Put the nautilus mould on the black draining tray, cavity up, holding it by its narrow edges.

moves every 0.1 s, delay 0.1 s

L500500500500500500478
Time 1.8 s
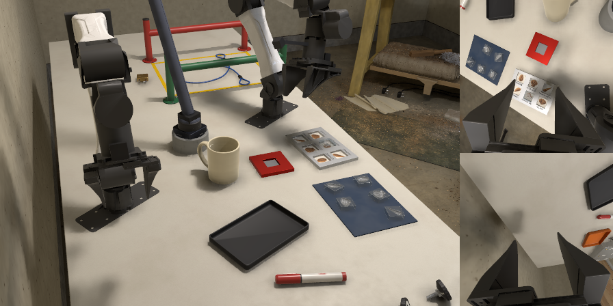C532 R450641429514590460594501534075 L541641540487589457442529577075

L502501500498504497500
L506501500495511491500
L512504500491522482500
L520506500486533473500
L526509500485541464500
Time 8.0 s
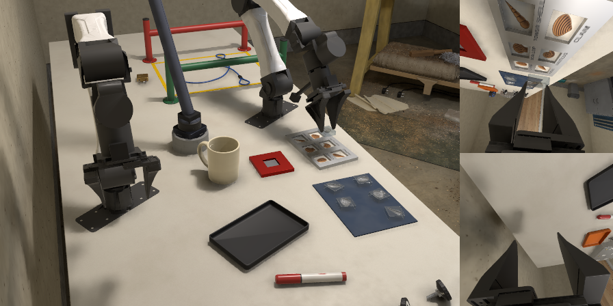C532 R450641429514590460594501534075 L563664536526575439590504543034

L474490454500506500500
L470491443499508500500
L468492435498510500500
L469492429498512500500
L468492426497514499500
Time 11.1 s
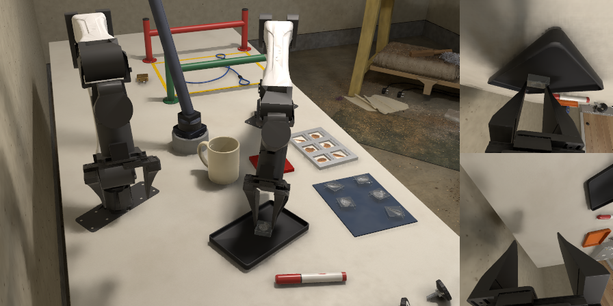C532 R450641429514590460594501534075 L517676453481575436597505478034

hold
hold
L499505504503500501531
hold
L499505504
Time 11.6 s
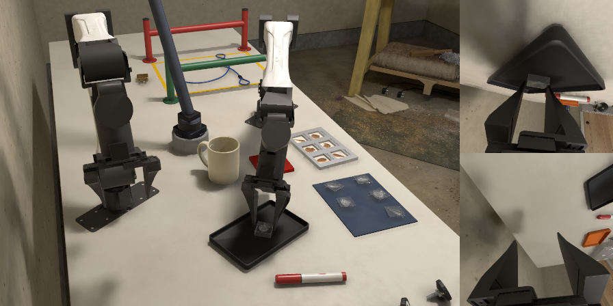C532 R450641429514590460594501534075 L517676452481575436597505478051

hold
L498502503
L499495506503500501500
L499486511504500501500
L501470516
L502454521502500501500
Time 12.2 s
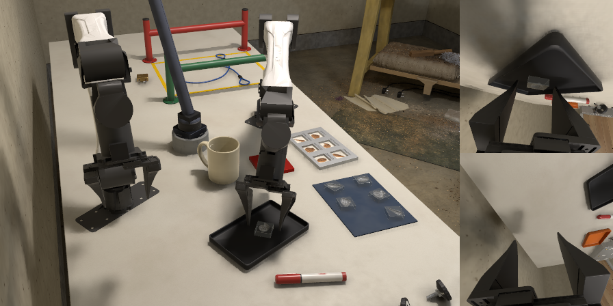C532 R450641429514590460594501534075 L517675454482576438597505478065

L504448525
L506451528
L507462527502500501500
L506473526
L503484520
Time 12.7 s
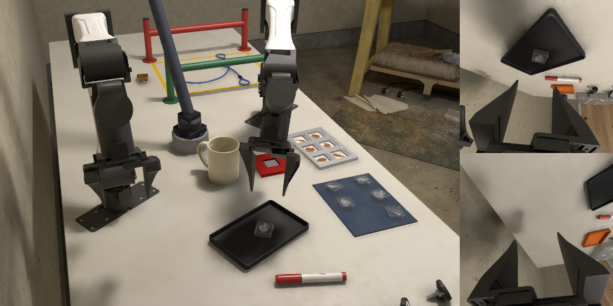C532 R450641429514590460594501534075 L519656460482574435598505478065

L501493514
hold
hold
hold
hold
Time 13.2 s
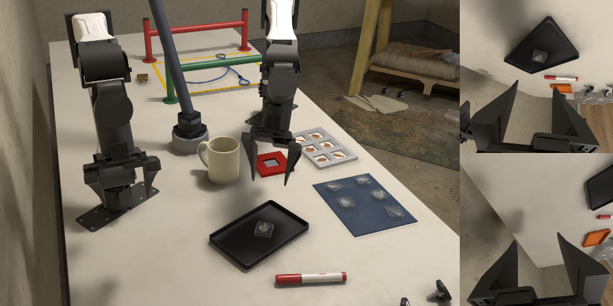C532 R450641429514590460594501534075 L520654463482575437598506479065

hold
hold
hold
hold
hold
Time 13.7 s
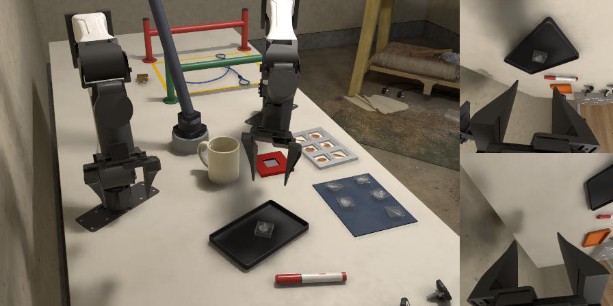C532 R450641429514590460594501534075 L520654464482576437598506479065

hold
hold
hold
hold
hold
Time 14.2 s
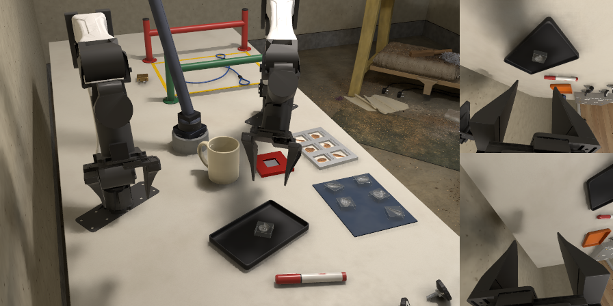C532 R450641429514590460594501534075 L520654464482576437598506479065

done
